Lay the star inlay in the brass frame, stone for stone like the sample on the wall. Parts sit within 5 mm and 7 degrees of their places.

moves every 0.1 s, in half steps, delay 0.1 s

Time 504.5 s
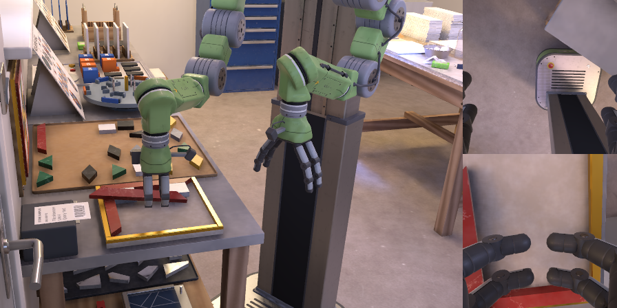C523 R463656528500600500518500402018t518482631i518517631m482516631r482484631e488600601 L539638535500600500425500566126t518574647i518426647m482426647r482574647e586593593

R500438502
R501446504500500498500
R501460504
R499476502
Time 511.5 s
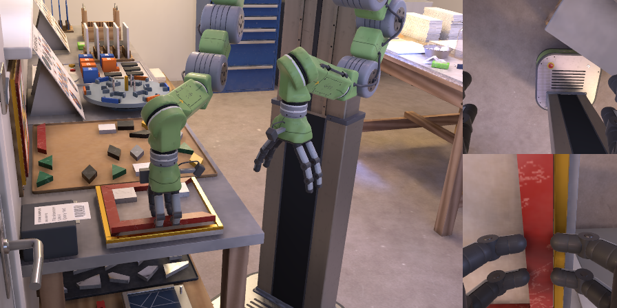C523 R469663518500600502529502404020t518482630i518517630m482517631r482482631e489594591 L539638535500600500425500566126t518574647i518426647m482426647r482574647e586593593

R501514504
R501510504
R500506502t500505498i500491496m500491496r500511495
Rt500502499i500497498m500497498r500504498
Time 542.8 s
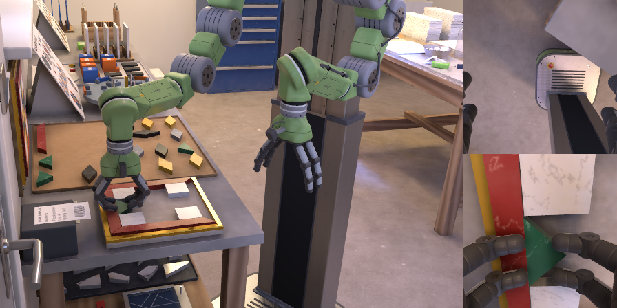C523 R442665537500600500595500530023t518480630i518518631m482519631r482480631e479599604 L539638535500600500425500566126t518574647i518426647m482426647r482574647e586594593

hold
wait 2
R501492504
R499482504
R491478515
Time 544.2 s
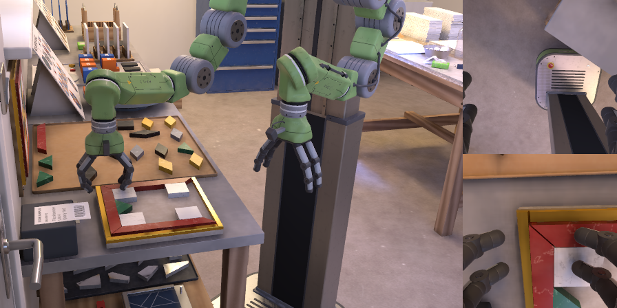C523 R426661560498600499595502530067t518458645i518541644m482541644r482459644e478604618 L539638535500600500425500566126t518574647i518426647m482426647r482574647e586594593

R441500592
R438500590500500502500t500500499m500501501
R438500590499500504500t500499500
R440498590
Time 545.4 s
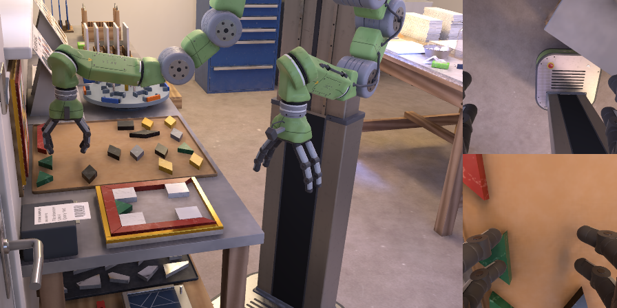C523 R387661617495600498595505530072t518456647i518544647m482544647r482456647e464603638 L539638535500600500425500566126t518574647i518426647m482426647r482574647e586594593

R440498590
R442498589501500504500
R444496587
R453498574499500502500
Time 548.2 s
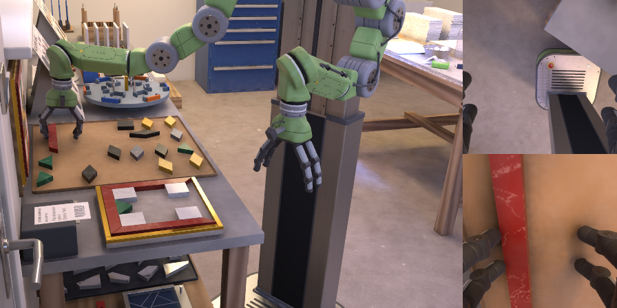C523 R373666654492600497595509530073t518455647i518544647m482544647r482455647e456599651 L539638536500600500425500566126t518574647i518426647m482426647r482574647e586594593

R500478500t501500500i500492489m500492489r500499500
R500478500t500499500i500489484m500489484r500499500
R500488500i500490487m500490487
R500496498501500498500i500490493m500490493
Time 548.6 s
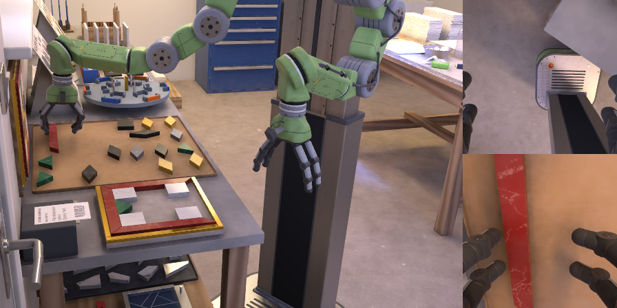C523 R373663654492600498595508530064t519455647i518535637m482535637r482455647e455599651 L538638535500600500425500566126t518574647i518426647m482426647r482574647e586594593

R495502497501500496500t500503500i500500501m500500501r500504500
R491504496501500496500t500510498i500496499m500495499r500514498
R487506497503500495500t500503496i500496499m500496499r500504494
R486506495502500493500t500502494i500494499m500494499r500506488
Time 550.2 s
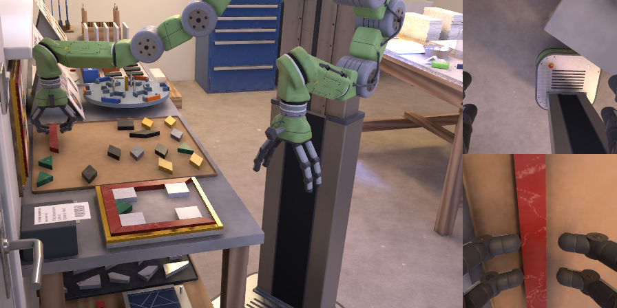C523 R368665653500600500595500531031t518477631i518524630m482523631r482476631e444591650 L539638535500600500425500566126t518574647i518426647m482426647r482574647e586594593

R497504497
R495508497
R500510498
R502512500
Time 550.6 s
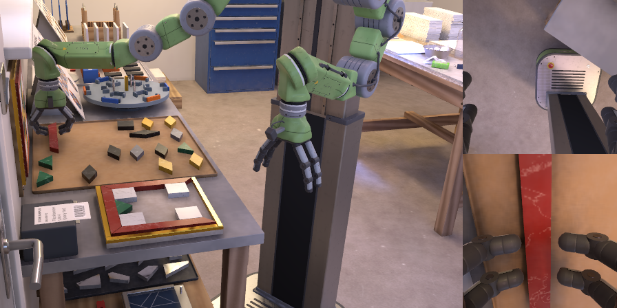C523 R367667652500600500595500531031t518477631i518524630m482524631r482476631e443590650 L539638535500600500425500566126t518574647i518426647m482426647r482574647e586594593

R502508501
R502506501
hold
hold
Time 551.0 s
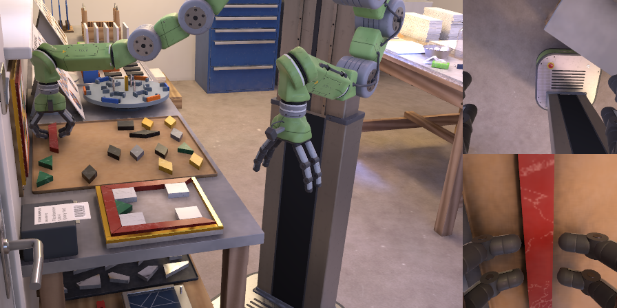C523 R367669652500600500595500531031t518477631i518524630m482524631r482476631e442590650 L539638535500600500425500566126t518574647i518426647m482426647r482574647e586594593

hold
Rt500505500i500495500m500495500r500505500
hold
Ri500495500m500495500r500505500
Rt500502500i500495500m500495500r500505500
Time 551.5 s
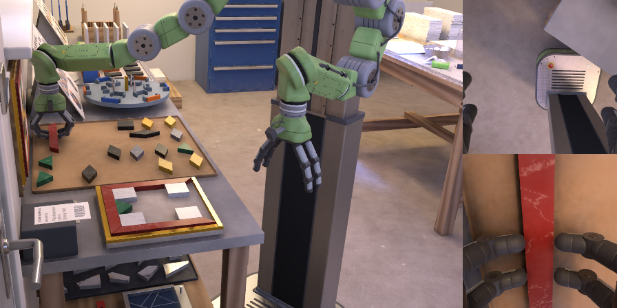C523 R367669652500600500595500531023t518481631i518520630m482520631r482480631e442590650 L539638535500600500425500566126t518574647i518426647m482426647r482574647e586594593

Rt500497500i500495500m500495500r500505500
Rt500498500i500499500m500499500r500501500
Rt500502498i500495497m500495497r500506497
hold
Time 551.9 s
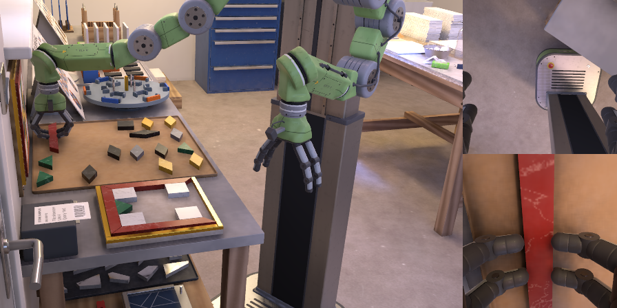C523 R367669652500600500595500531022t518479631i518518631m482518631r482481631e442590650 L539638535500600500425500566126t518574647i518426647m482426647r482574647e586594593

hold
hold
R504494499m500495497r500506497
R504486499t500502499i500494497m500494497r500507496
R504472499t500503499m500493497r500508496
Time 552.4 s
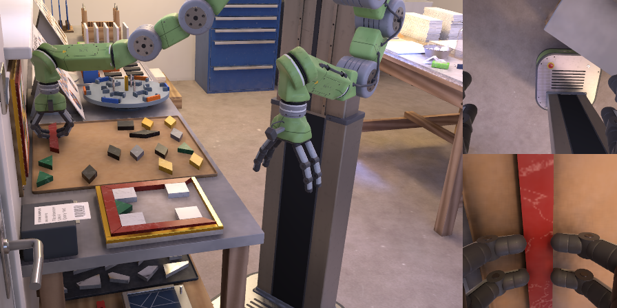C523 R367669652501600500595499531020t518481630i518517630m482517630r482482631e442590650 L539638535500600500425500566126t518574647i518426647m482426647r482574647e586594593

R505454497i500493497r500509496
R518450491t500504498i500492496m500491496
R534458481i500491496r500510495
R554474470t500505497i500490495m500490495r500511494
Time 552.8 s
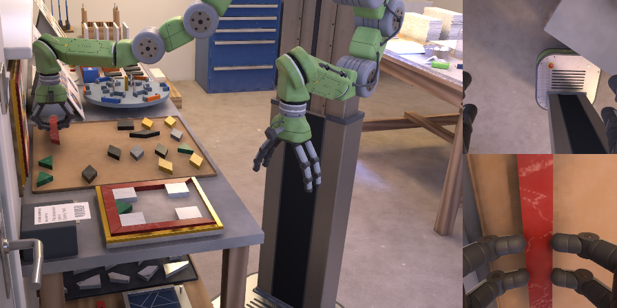C523 R369661650500600500595500531020t518481630i518517630m482517630r482482631e446592649 L539638535500600500425500566126t518574647i518426647m482426647r482574647e586594593

R572488457t500506497m500489495r500512494
R584496448i500489494m500488494r500513493
R590498442
R594498439
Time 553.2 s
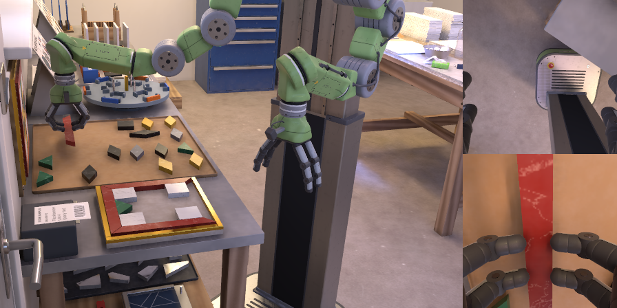C523 R384659641500600500595500531020t518481630i518517630m482517630r482482631e459600646 L539638535500600500425500566126t518574647i518426647m482426647r482574647e586594593

R595500436
R595500436
R593498435
R590498433
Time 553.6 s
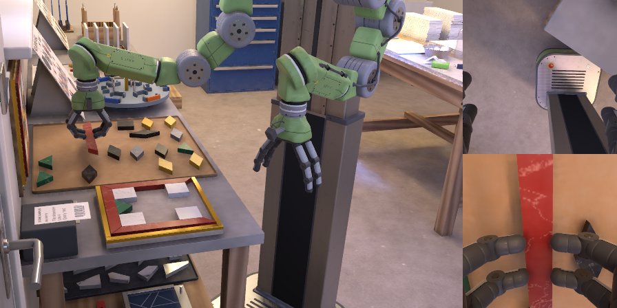C523 R404659628499600500595500531020t518481630i518517630m482517630r482482631e477606643 L539638535500600500425500566126t518574647i518426647m482426647r482574647e586594593

R590500433
R590500432
R590500432
R589500430
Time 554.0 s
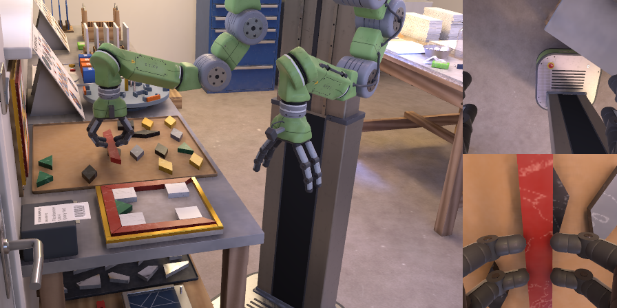C523 R423659613500600501595500531020t518481630i518517630m482517630r482482631e491609643 L539638535500600500425500566126t518574647i518426647m482426647r482574647e586594593

R589500430
R587500428
R584500427
R584498425
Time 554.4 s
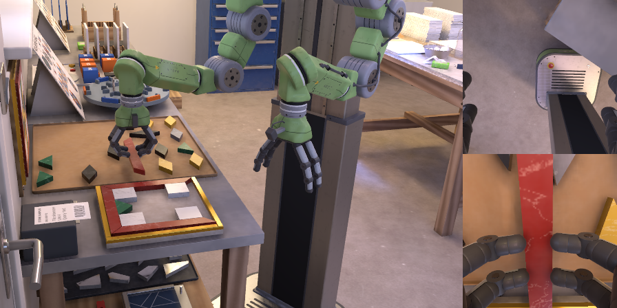C523 R441659598500600501595500531020t518481630i518517630m482517630r482482631e499610645 L539638535500600500425500566126t518574647i518426647m482426647r482574647e586594593

R584498425
R581500423
R581500423
R581498421
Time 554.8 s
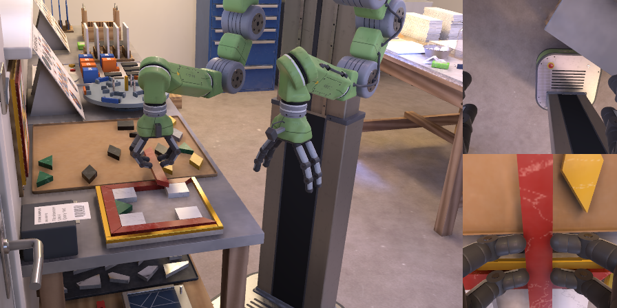C523 R458659582500600501595500531020t518481630i518517630m482517630r482482631e501611644 L539638535500600500425500566126t518574647i518426647m482426647r482574647e586594593

R581498421
R579500420
R577500420
R570500426
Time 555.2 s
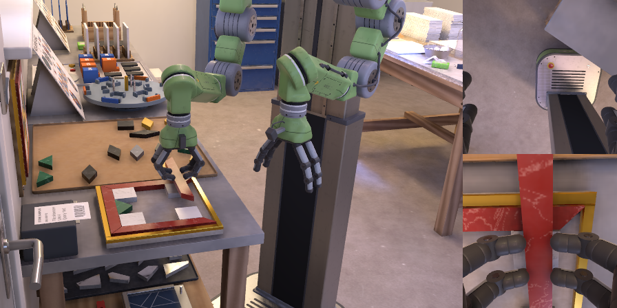C523 R475659565500600501595500531020t518481630i518517630m482517630r482482631e500611637 L539638535500600500425500566126t518574647i518426647m482426647r482574647e586594593

R558502438
R543506452
R529510470t500507496i500489495m500489494
R516508483
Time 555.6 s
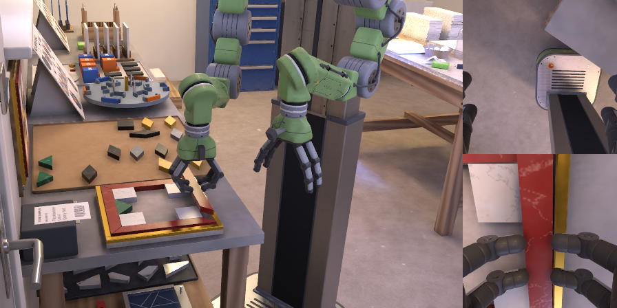C523 R486660552500600501595500531020t518481630i518517630m482517630r482482631e500610628 L539638535500600500425500566126t518574647i518426647m482426647r482574647e586594593

hold
R502498500
hold
hold
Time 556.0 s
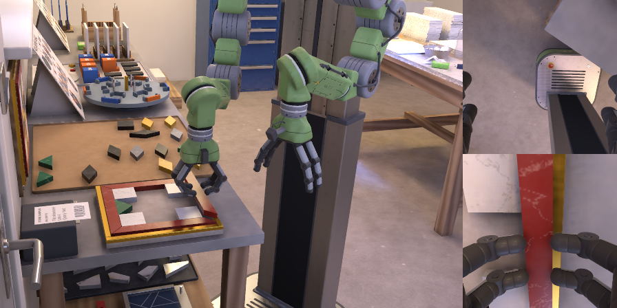C523 R487661551500600500595500531020t518481630i518517630m482517630r482482631e500610626 L539638535500600500425500566126t518574647i518426647m482426647r482574647e586594593

hold
hold
R499498502
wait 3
R500500502500502500500
R502502501500504500500
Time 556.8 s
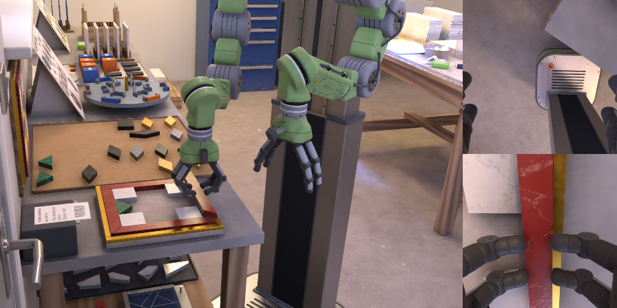C523 R487661551500600500595500531020t518481630i518517630m482517630r482482631e500610626 L539638535500600500425500566126t518574647i518426647m482426647r482574647e586594593

R502508501
R502512501
R500514502498500500500
R500514502
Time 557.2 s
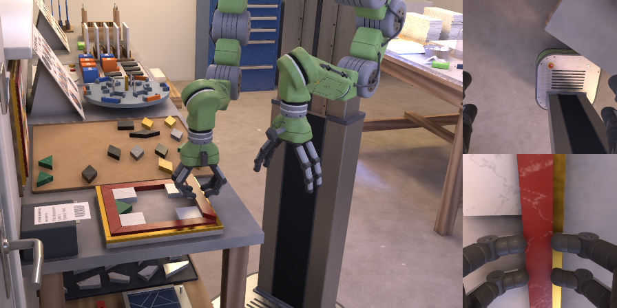C523 R487663551500600500596500529020t518481630i518517630m482517630r482482631e500611626 L539638535500600500425500566126t518574647i518426647m482426647r482574647e586594593

R500512502
R500508502t500505497i500492496m500491496r500510496
Rt500502499i500497499m500497499r500503499
Rt500499500i500501500m500501500r500499500
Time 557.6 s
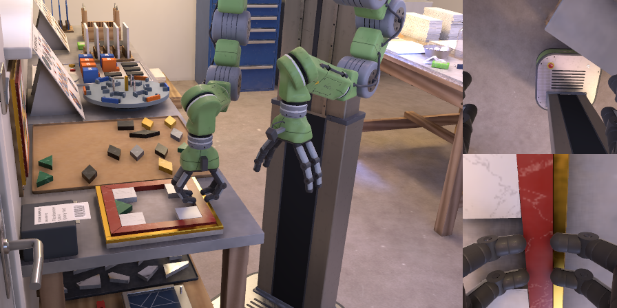C523 R487666551500600500596500529020t518481630i518517630m482517631r482482631e500611627 L539638535500600500425500566126t518574647i518426647m482426647r482574647e586594593

Rt500498500
Rt500497500i500503500m500503500r500497500
Rt500497500i500503500m500503500r500497500
Rm500503500r500497500
Ri500503500
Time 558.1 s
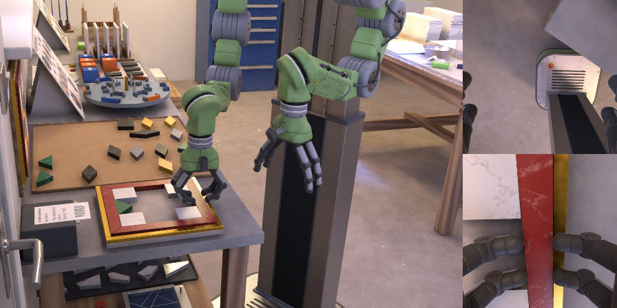C523 R487666551500600500596500529024t518478630i518519630m482519631r482480631e500612627 L539638535500600500425500566126t518574647i518426647m482426647r482574647e586594593

hold
Rt500501501m500501500
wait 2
R500490502
R497480505500502502500
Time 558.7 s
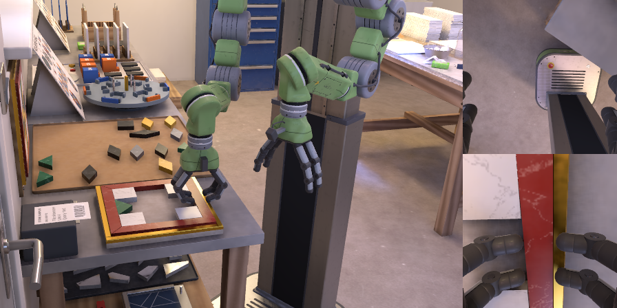C523 R487666551500600500596500529027t518479631i518522630m482521631r482478631e500612627 L539638535500600500425500566126t518574647i518426647m482426647r482574647e586594593

R486476510500506502500
R469478516500512500500t500497500i500502500m500503500r500498500
R449486527498522500500t500495500i500505500m500505500r500496500
R429494537499530502500
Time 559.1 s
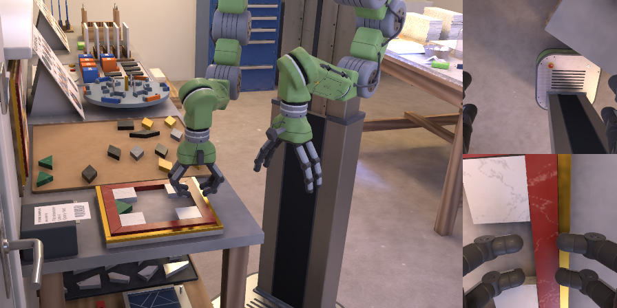C523 R484662553499600500597501524028t518478631i518522630m482522631r482478631e500611627 L539638535500600500425500566126t518574647i518426647m482426647r482574647e586594593

R412500545499536504500i500503500
R403500550499542504500
R400500553499542504500
R400500553499542504500
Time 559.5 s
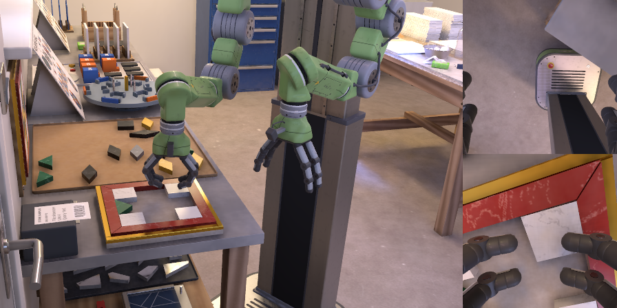C523 R466661561497600499600503499037t518474631i518526631m482526631r482474631e497612632 L539638535500600500425500566126t518574647i518426647m482426647r482574647e586594593

R399498551497542503500
R399498551497544503500
R399498551497542505500
R399498551497542505500
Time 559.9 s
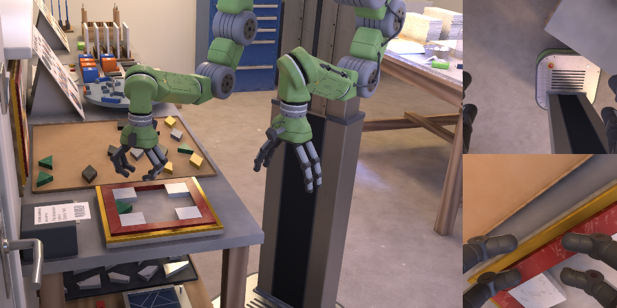C523 R444661572496600498595503467037t518474631i518526631m482526631r482474631e493612634 L539638535500600500425500566126t518574647i518426647m482426647r482574647e586594593

R399500551497542505500
R399498551497542505500
R399498551497542505500
R399498551497542503500
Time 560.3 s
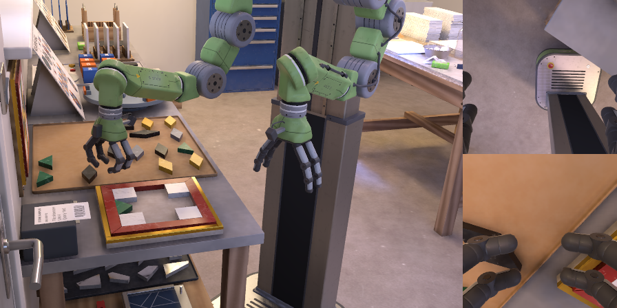C523 R422662583493600497580504440037t518474631i518526631m482526631r482474631e485611633 L539638535500600500425500566126t518574647i518426647m482426647r482574647e586594593

R401498550495542503500
R401498548495542505500
R401500550495542503500
R403504548495542503500
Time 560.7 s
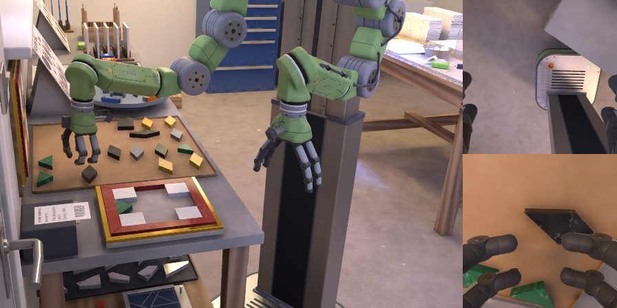C523 R400662593490599496557503418037t518474631i518526631m482526631r482474631e474608632 L539638535500600500425500566126t518574647i518426647m482426647r482574647e586594593

R416514542495536503500
R430520534497530503500
R455520524499520502500
R472514513499512502500
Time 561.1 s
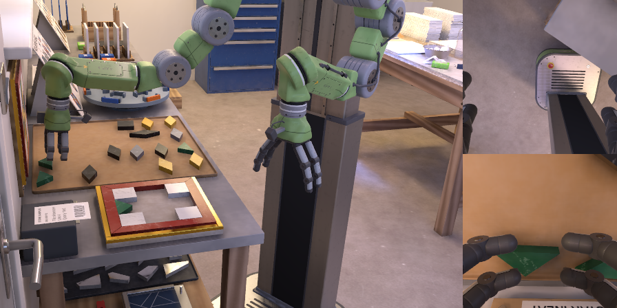C523 R380665603488599496531500405037t518474631i518526631m482526631r482474631e459603632 L539638535500600500425500566126t518574647i518426647m482426647r482574647e586594593

R491506506
hold
R504498499500500502500
hold
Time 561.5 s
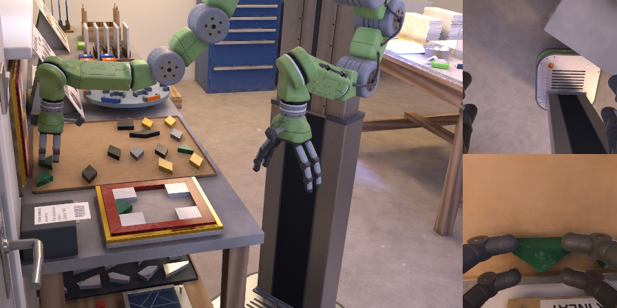C523 R378667604487599496528499404037t518474631i518526631m482526631r482474631e459602633 L539638535500600500425500566126t518574647i518426647m482426647r482574647e586594593

R502498500
hold
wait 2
R504496499
hold
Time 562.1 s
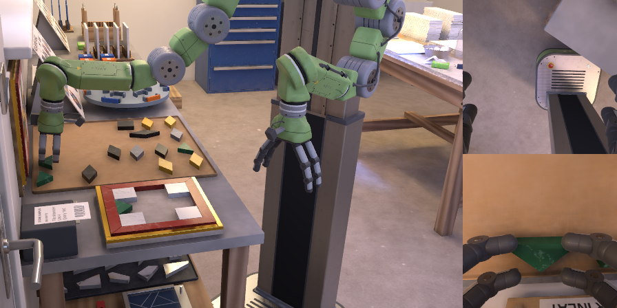C523 R378667604487599496528500404037t518474631i518526631m482526631r482474631e459602632 L539638535500600500425500566126t518574647i518426647m482426647r482574647e586594593

hold
hold
R502502500
R502506500
R502512501
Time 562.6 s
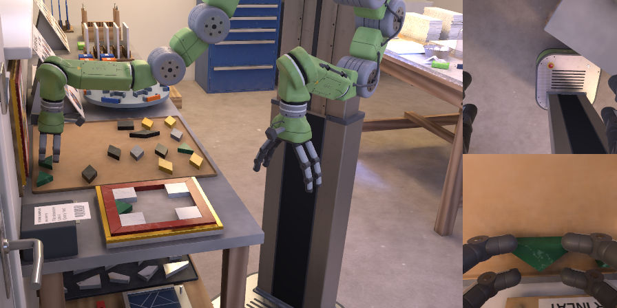C523 R378667604487599496528500404037t518474631i518526631m482526631r482474631e459602632 L539638535500600500425500566126t518574647i518426647m482426647r482574647e586594593

R502514501
R502512501
R502510500
R502508500
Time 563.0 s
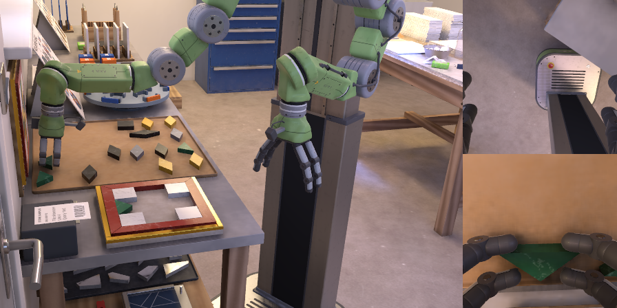C523 R378670604487599496528500404037t518474631i518526631m482526631r482474631e459602632 L539638535500600500425500566126t518574647i518426647m482426647r482574647e586594593

R504504501
R511500503
R522498507
R536498511
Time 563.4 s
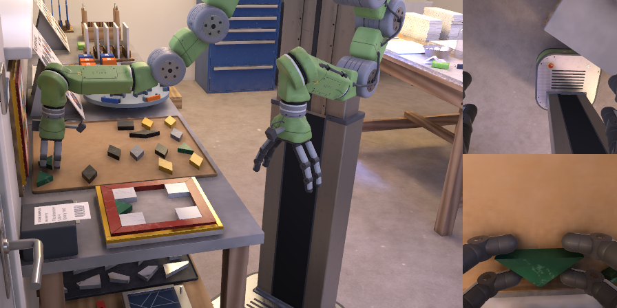C523 R378671604487599496528500404037t518474631i518526631m482526631r482474631e459603633 L539638535500600500425500566126t518574647i518426647m482426647r482574647e586594593

R547498515
R541498514
R529498509
R514490505
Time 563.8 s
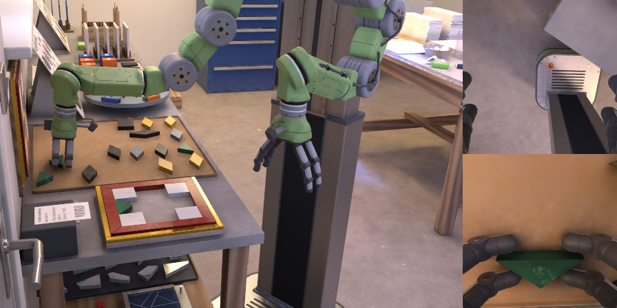C523 R386671607487599496528500404037t518474631i518526631m482527631r482474631e467608635 L539638535500600500425500566126t518574647i518426647m482426647r482574647e586594593

R504480501t500504500i500497500m500497500r500503500
R500472500500498500500t500503499i500498499m500497499r500503499
R500468500500494500500t500506498i500494498m500493498r500507497
R500476500502484500500t500499500i500499500m500499500r500501500
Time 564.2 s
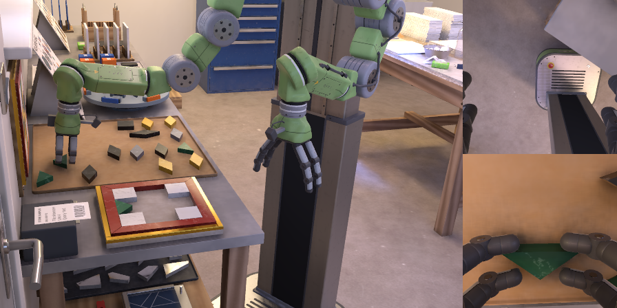C523 R388668607487599496528500404032t518476631i518525630m482525631r482476631e469608636 L539638535500600500425500566126t518574647i518426647m482426647r482574647e586594593

R500488502504474499500t500502500i500495499m500496499r500504499
R500496500506462499500t500499501i500500501m500501501r500499501
R500498500507452496500t500501499i500497499m500496499r500503499
R500498500507446496500t500499500i500502501m500501501r500498501
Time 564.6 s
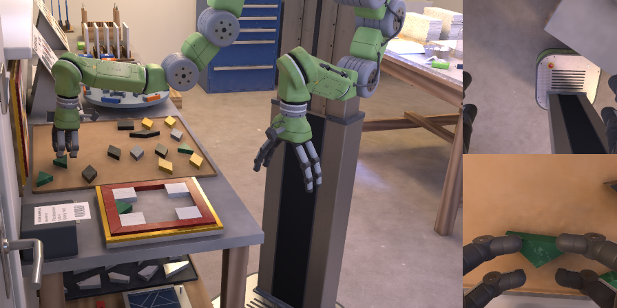C523 R388665607488599496545502411027t518478630i518521629m482521630r482479630e468607636 L539638535500600500425500566126t518574647i518426647m482426647r482574647e586594593

R500498500508444498500
R500498500508444498500i500502501
R502498500505444497500
R502498500505444497500m500501500
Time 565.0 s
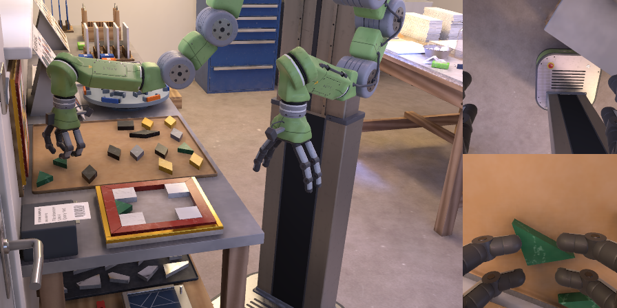C523 R387665607492600498580505441029t518477630i518523630m482522630r482478630e464605634 L539638535500600500425500566126t518574647i518426647m482426647r482574647e586594593

R500498500505442497500
R498498500505442497500
R500498500503444495500
R500498500503444495500
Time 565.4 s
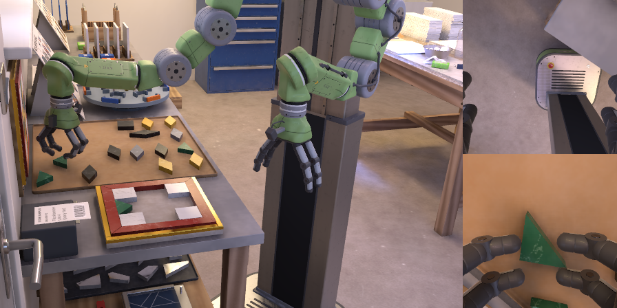C523 R387665607496600499597504474030t518477630i518523630m482523630r482477630e462603634 L539638535500600500425500566126t518574647i518426647m482426647r482574647e586594593

R500498500503444497500
R502498501501452498500
R502498501501462498500
R500498500501472498500
